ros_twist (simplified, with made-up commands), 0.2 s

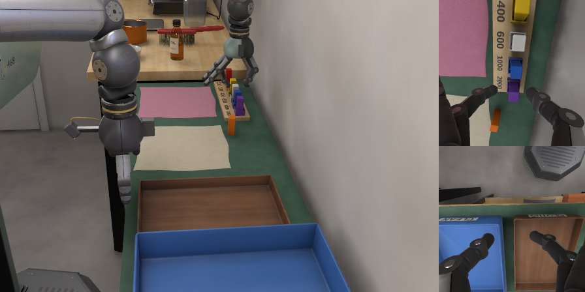R 451 -309 160, 0 0 -100, -26 97 0, 52, tips 0 -35 145, 23 103 129, 0 34 147, -23 103 129. L 632 366 107, 1 0 -100, 98 19 1, 41, tips 0 30 145, 23 -100 131, 0 -29 147, -23 -100 131. Base. Camera 667 -1041 664, -5 87 -49, 100 8 3

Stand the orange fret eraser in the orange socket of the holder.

right_twist: {linear: {x: 0.000, y: 0.000, z: 0.000}, angular: {x: 0.00, y: 0.00, z: 0.00}}
right_gripper: {position: 0.052}
right_thumb: {thumb_x: 0.000, thumb_y: 0.000, thumb_z: 0.000}
right_index: {index_x: 0.000, index_y: 0.000, index_z: 0.000}
right_middle: {middle_x: 0.000, middle_y: 0.000, middle_z: 0.000}
right_ring: {ring_x: 0.000, ring_y: 0.000, ring_z: 0.000}
left_twist: {linear: {x: -0.012, y: -0.232, z: -0.013}, angular: {x: 0.00, y: -0.01, z: -0.28}}
left_gripper: {position: 0.042}
left_thumb: {thumb_x: 0.000, thumb_y: 0.000, thumb_z: 0.000}
left_index: {index_x: 0.000, index_y: -0.003, index_z: -0.005}
left_middle: {middle_x: 0.000, middle_y: 0.000, middle_z: 0.000}
left_ring: {ring_x: 0.000, ring_y: -0.005, ring_z: -0.006}
cmd_vel: {linear: {x: 0.000, y: 0.000}, angular: {z: 0.00}}
